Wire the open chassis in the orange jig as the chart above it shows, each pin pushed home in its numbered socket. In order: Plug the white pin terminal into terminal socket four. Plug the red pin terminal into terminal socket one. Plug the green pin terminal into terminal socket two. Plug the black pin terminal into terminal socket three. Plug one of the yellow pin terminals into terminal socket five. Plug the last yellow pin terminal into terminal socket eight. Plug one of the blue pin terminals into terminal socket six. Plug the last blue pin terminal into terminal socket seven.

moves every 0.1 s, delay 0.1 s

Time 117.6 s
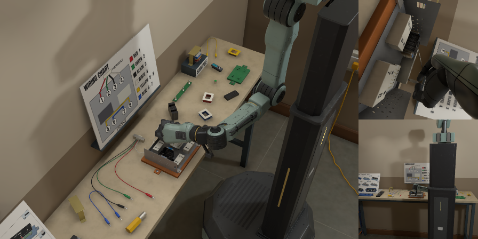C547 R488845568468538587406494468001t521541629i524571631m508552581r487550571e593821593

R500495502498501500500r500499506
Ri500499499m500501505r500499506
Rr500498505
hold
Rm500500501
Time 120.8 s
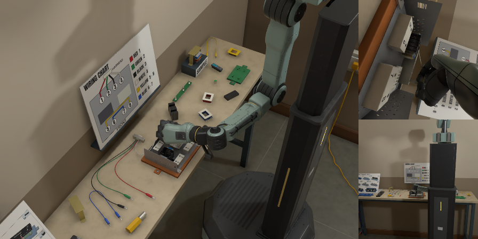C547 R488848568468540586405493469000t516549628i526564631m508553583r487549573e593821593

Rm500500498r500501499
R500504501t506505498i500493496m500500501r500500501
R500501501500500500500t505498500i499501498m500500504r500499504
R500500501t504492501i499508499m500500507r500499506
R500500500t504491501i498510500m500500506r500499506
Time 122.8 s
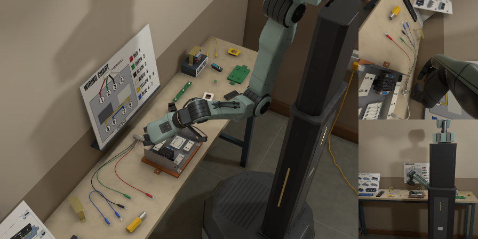C547 R477833538476582552414508449004t522540629i524573631m508553589r487548580e573820576

R487502477486493490500
R487505478487494490500
R487508480487494489500
R488511481487493488500
R489514481488493488500
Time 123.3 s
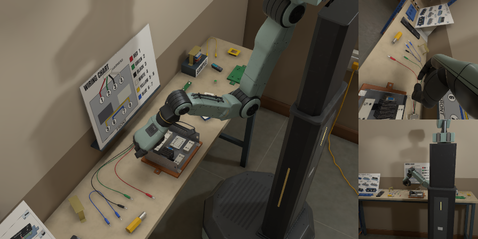C547 R470837524492596525425511435004t522540629i524573631m508553589r487548580e561816572

R490516482488494488500
R491517483488493488500
R492518484488493488500
R494519485488493488500
R495519485487493488500
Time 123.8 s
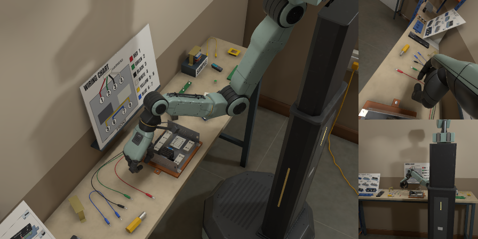C547 R467846515511599506436512424004t522540629i524573631m508553589r487548580e550812571

R495518485487494489500
R496518487487495490500
R497518488487495490500
R498519489488497491500
R499519491489498493500
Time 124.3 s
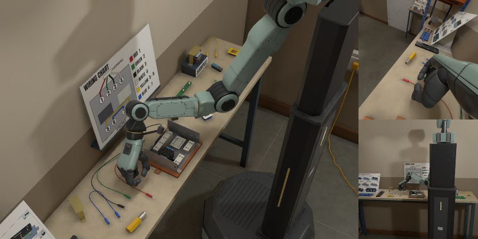C547 R465855506531594485446504416004t522540629i524573631m508553589r487548580e541808572

R501520493492499495500
R503520495495500497500
R503513498
hold
hold
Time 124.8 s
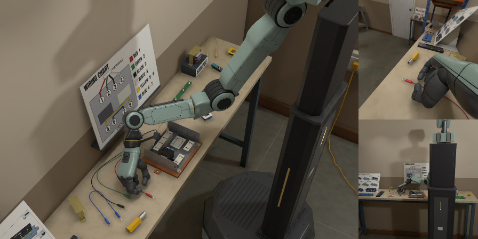C547 R466862503536591478447500415004t522540629i524573631m508553589r487548580e539807572

R500500500
hold
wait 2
R503502498t500497500i500503500
R505505495
R507506494500500499500i499502500
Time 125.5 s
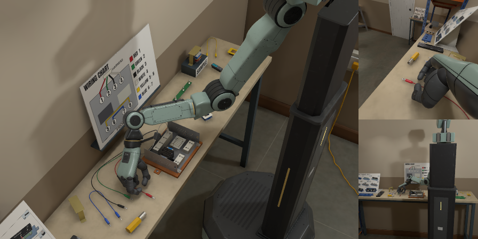C547 R467863503535591478447500415006t522539629i524574631m508553589r487548580e540807572

R507506494
R506506494
R506505494
R504505497
R501505499
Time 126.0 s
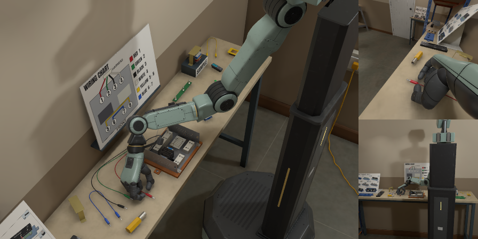C547 R470866499536591478447500415008t522537629i524576631m508553589r487548580e542808571

R500504500
R500503500
R500502500
hold
hold
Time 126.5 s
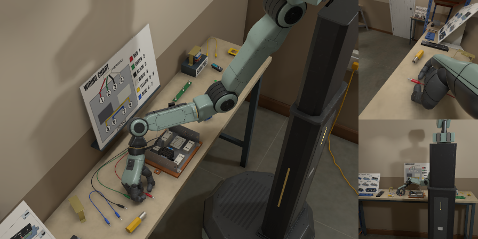C547 R470868499536591478447500415008t523537628i524575631m508553589r487548580e541808571

R500502500t499504500i500497500
Rt500505500i501495500
R500501500
Ri501495500
Ri500495500
Rt499502500i500495500
